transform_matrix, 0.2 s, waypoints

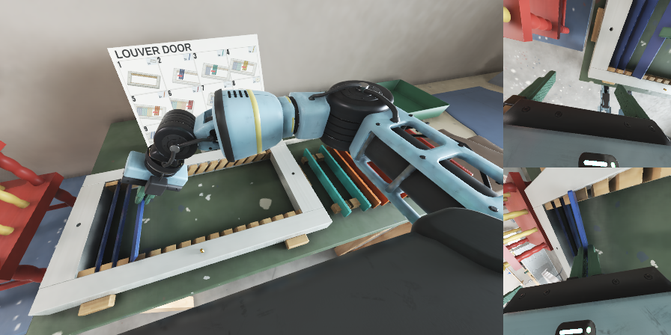R 465 173 901, -2 64 -76, 0 -76 -64, 5. L 341 351 1029, 0 0 -100, 0 -100 0, 110. Base. Camera 204 -21 1256, 61 -18 -77, -28 -96 0
right matrix: 1.000 0.002 -0.024 0.465 0.016 -0.764 0.645 0.173 -0.017 -0.645 -0.764 0.901; gripper: 0.005
left matrix: 1.000 0.001 0.000 0.341 0.001 -1.000 0.000 0.351 0.000 0.000 -1.000 1.029; gripper: 0.110
base: 0.000 0.000 0.000

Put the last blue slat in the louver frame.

right matrix: 1.000 0.001 -0.013 0.464 0.009 -0.765 0.644 0.176 -0.009 -0.644 -0.765 0.897; gripper: 0.000
